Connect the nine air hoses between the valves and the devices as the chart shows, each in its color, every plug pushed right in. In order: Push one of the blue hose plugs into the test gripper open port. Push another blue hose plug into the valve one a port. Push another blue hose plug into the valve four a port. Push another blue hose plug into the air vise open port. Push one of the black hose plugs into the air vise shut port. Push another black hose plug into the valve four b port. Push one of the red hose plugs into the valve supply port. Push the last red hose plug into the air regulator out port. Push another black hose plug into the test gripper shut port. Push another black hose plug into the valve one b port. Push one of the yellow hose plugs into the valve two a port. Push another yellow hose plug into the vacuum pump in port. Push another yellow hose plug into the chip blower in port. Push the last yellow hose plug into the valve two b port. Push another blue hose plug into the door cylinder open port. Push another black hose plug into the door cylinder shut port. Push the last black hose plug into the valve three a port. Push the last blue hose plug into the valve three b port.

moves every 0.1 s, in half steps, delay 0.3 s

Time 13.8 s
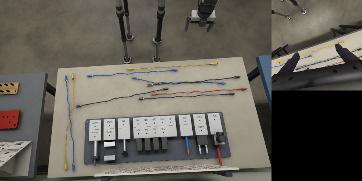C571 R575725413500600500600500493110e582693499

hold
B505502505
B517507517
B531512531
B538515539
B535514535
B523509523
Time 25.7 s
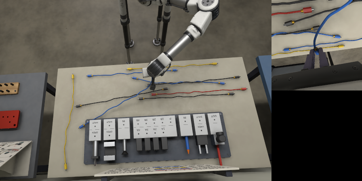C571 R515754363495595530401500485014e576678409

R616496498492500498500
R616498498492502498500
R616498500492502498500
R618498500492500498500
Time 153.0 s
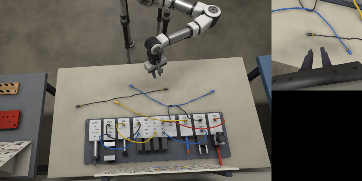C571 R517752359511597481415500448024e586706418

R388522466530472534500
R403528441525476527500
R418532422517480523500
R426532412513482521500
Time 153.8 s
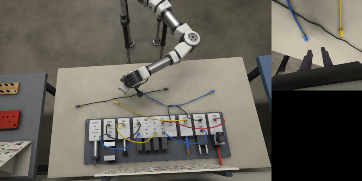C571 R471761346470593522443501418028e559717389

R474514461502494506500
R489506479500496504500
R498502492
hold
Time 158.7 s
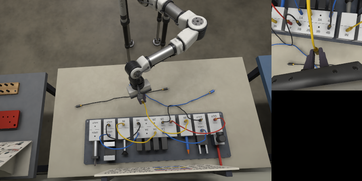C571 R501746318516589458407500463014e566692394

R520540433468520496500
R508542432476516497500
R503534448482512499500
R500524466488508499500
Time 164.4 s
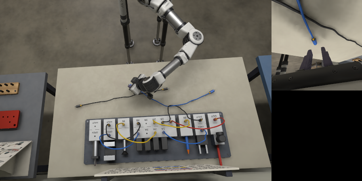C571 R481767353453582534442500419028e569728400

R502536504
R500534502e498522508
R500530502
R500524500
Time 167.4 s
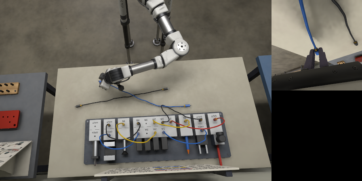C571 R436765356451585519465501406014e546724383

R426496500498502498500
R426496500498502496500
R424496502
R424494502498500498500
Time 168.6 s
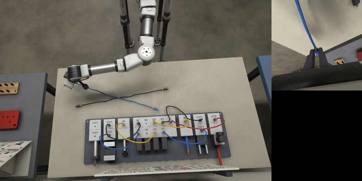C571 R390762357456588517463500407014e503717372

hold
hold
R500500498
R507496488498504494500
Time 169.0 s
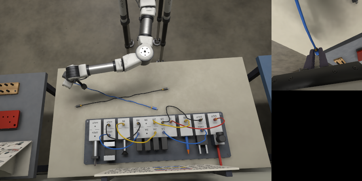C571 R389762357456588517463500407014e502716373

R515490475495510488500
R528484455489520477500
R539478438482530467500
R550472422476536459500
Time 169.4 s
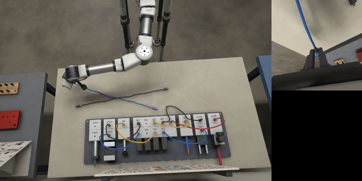C571 R390762356459590517461500408014e501716372

R557468413470540456500
R559464409464542456500
R559466409460542458500
R559468411458544462500
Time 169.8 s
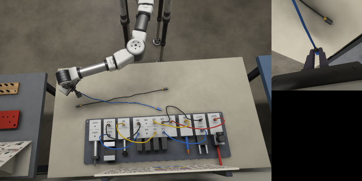C571 R399757341485598510441500419014e491705373

R561468413456544466500
R561472413452544469500
R561476413449542473500
R557484413451540477500
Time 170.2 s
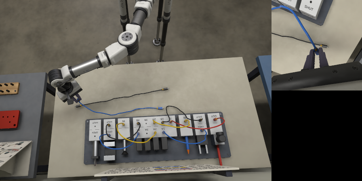C571 R412750322513597481418500442014e484694375

R553496411453540484500
R545512414459536488500
R536524418464528492500
R524538423470522496500
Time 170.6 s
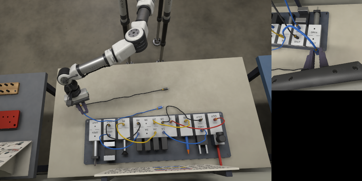C571 R424745303518580443405500470014e493687375

R518544429476518499500
R513538447484514499500
R510524464490510499500
R503512482494504500500
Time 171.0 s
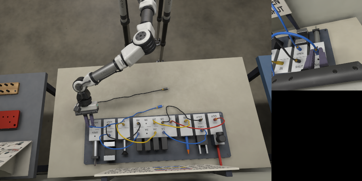C571 R431752286508563423401500490014e502689373

hold
hold
R502500500
hold
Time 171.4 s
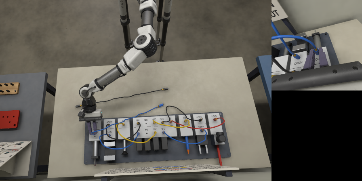C571 R432756279504557418400500496014e504694372

hold
hold
hold
hold
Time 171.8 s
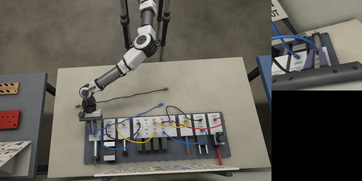C571 R433756279504557418400500495014e503695372

R500506494
R501512488
R501516488
R500514492
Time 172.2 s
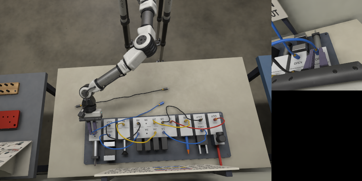C571 R433756279504557418400500495014e503695372

R500514498
R498518500
R500520500
R500522500
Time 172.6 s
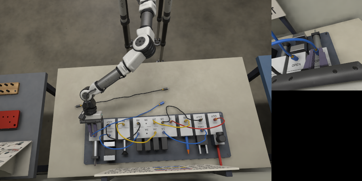C571 R433759277504557418400500495014e502697372

R500526500
R500530500
R502528500
hold
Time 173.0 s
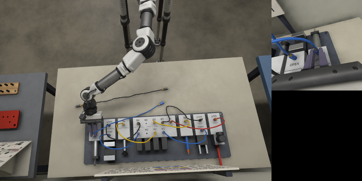C571 R432761277504556417400500495014e502699372

hold
R500514500504500500514
R500508500504500500510
R500506500
hold
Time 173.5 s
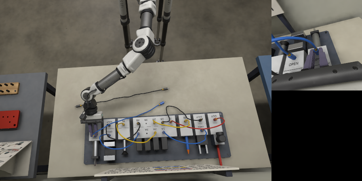C571 R432762277504556417400500495014e502700372

R500496500
hold
hold
hold
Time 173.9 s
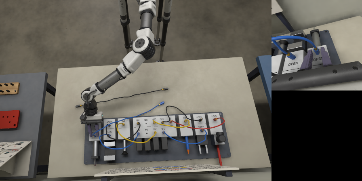C571 R432763277504557418400500495024e502700372

R499492512
R499482528
R498466548
R497456564502498500500
R490454576508492500500e512452507
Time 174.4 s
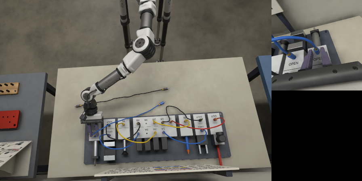C571 R432762278504557418400500495024e502699372

R486460579516484501500e492456508
R476472583528470503500e464474506
R468486582538458508500e444492505
R464494578541454512500
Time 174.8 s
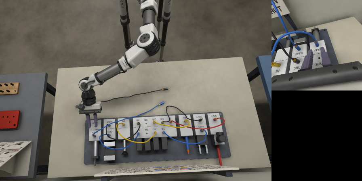C571 R432754290505559419400500493024e507691373

R464498574541452514500
R466500570541450518500
R465502564539452522500
R467506552537452526500
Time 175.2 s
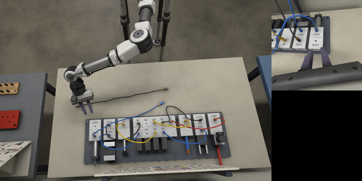C571 R426749308520577439406499467024e497688374

R468510544535452530504
R468512534530452532500
R469516526526452533500
R471522517524452537500
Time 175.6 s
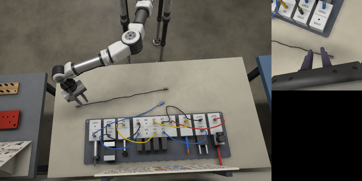C571 R418750321523593473424500435024e487692375

R474526507520454539500
R474528497516454541500
R474532491514452543500
R477534485510452545500
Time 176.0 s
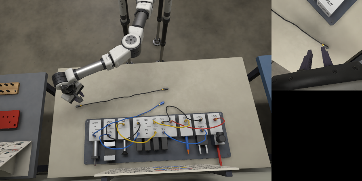C571 R412753327503600498452500412028e488698374

R477536483506454544500
R477536483502456542500
R481532485498458540500
R487524489496468530500
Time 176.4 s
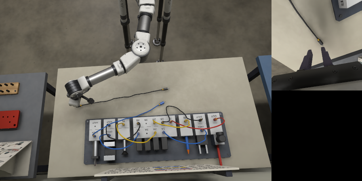C571 R406760326472596504486500401028e499709372

R490516491497480520500
R494508496497490510500
hold
hold
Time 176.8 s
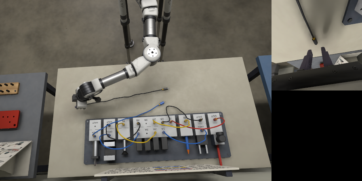C571 R402766323447584492516500401028e511720373

hold
R500516502
R500530504500502500500
R500536504500504500500
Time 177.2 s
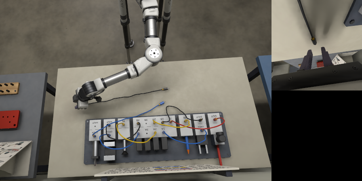C571 R401767322444582488520500402028e513722373

R500534504
R500532504
R500526500
R500514498
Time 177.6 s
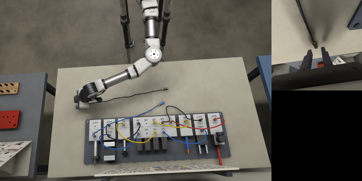C571 R401772323444582489519500402028e513724374

hold
R502504500
R502504500500500500472
hold
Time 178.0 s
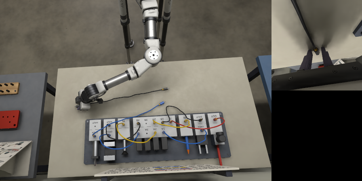C571 R401777323444582490518500402028e513727374

hold
hold
hold
hold
R500504498
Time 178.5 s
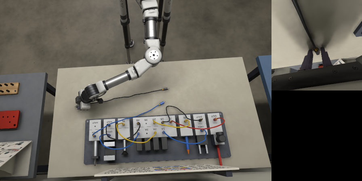C571 R401777324443582490518501402018e513727375

hold
hold
R500488498500502496500
R500470496500506492500
R500438496501514488500
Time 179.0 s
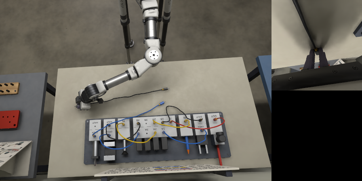C571 R401777323443582490518500402014e513727375

R502416496501522482500
R515416491502532470500
R527428485500542458500
R535446484496548454500
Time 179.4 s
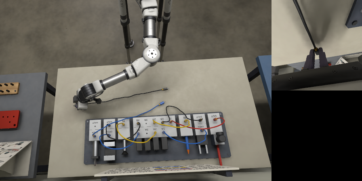C571 R402768322449586494511500401014e510722373

R539462484492550454500
R541474484488550453500
R539476484482552455500
R539478484478552457500
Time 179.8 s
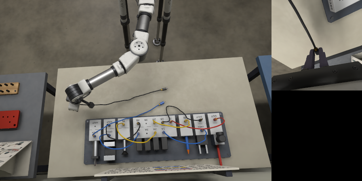C571 R408754319476597505479499402014e495706372

R541480486474550457500
R539482490470550460500
R539482490468550464500
R539482490466550468500
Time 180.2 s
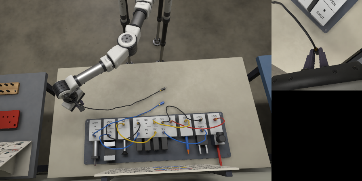C571 R416749316508600494444500417014e482697376

R537486490463550472500
R535494484461548476500
R534502472461548480500e568480498
R526516455463544486500
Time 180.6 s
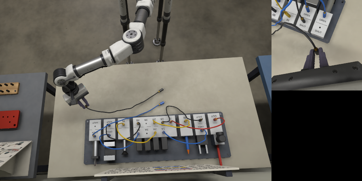C571 R424745314524590463417500444014e490689375

R519532443464540490500
R511542435470534494500
R505544434476528497500
R503534446482520499500
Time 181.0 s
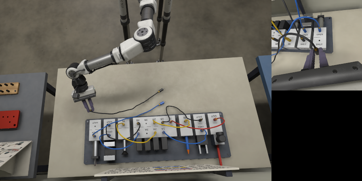C571 R431747306517571432403500475014e503685374

R502522464488512499500
R501510482494506500500
R500504494
hold
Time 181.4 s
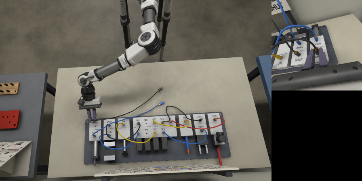C571 R432755294505559419400500494014e508690373

hold
R500506492
R501512486
R501516488
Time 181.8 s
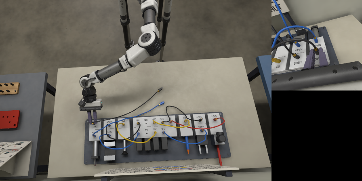C571 R432756292504558418400500496014e509691373

R498514492
R500514496
R500518500
R500520502
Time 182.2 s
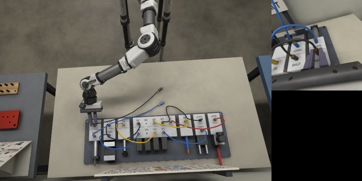C571 R432759290504558419400500495014e508693372

R500524500500500500500
R500528500
R500530500
R500526500
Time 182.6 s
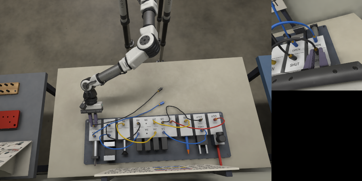C571 R432761290504557418400500495014e507695372

hold
hold
R500514498506500500514
R500504498506500500510
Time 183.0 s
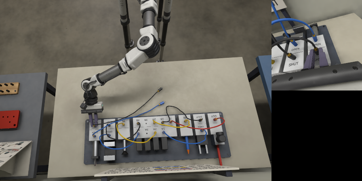C571 R432762290504555417400500495014e507697372

R500502500
hold
hold
hold
hold
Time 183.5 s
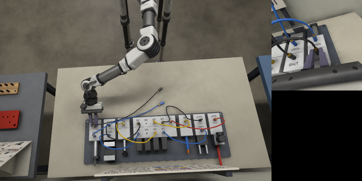C571 R432762290504557418400500495022e507696372

hold
R499490514
R498478530e508476502
R499462552e514462505
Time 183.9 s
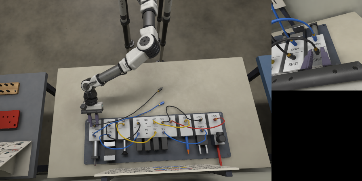C571 R432762290504557418400500495024e507696372

R502454570502502500500e530450510
R520454581512508501500
R542460582522512499500
R570474574534520498500
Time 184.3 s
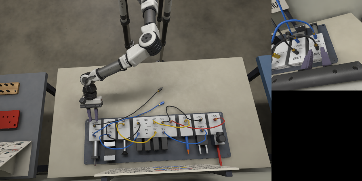C571 R432757298503557418400500496024e509692373

R591490567544526496500e630474539
R605496564550530495500e634496545
R609500562553532491500e620500550
R611502560555532489500e596500549
